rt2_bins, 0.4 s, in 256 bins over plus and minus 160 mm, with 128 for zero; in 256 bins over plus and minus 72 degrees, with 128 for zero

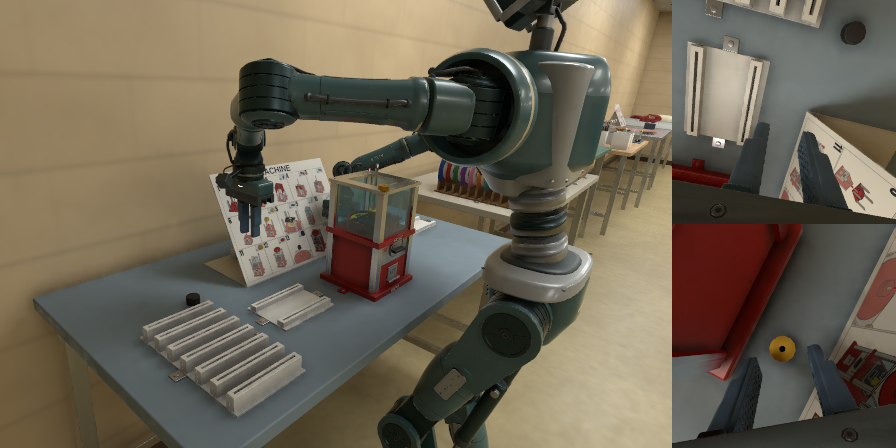R 504 -50 777, -25 33 -91, 79 61 1, 41. L 497 295 901, 0 -2 -100, 100 0 0, 26. Base. Camera -232 909 1255, 58 -74 -33, -77 -63 6

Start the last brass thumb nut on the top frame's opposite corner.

0 125 130 119 128 128 126 161 128 128 128 128 128 128 194 128 128 128
